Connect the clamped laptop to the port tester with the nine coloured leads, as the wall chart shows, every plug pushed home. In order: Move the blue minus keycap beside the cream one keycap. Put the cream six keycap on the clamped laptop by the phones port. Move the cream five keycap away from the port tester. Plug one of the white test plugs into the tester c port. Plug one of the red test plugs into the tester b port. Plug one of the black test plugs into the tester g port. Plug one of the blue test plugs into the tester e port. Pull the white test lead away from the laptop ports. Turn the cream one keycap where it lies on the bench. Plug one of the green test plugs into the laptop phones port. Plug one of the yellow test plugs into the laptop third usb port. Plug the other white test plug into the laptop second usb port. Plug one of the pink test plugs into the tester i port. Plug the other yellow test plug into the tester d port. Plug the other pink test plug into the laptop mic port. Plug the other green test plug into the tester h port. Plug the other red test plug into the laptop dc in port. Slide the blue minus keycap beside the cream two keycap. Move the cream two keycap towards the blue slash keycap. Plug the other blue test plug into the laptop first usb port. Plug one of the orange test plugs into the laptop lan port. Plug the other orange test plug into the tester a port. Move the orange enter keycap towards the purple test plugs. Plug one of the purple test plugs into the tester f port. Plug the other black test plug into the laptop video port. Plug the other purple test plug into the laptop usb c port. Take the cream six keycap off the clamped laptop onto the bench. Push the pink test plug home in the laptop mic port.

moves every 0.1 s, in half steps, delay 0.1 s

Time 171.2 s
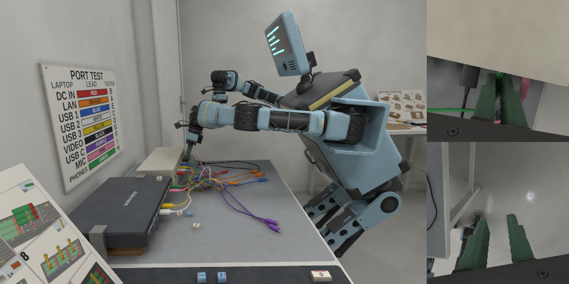C514 R506547580497600499468500595023e559513633 L466585523469595501500499600008e529529462

L478502498
hold
hold
hold
L490502497
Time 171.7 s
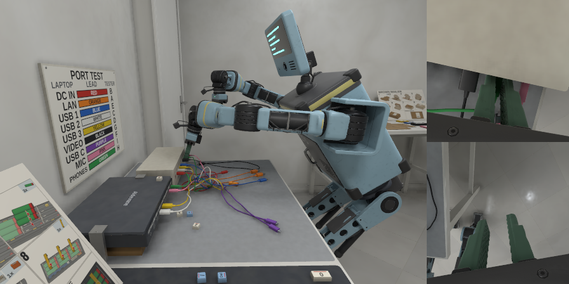C514 R506547580497600499468500595023e559513633 L465585523469595501500500600008e529529462

L494502498502500504510
L496500498500500502507
hold
hold
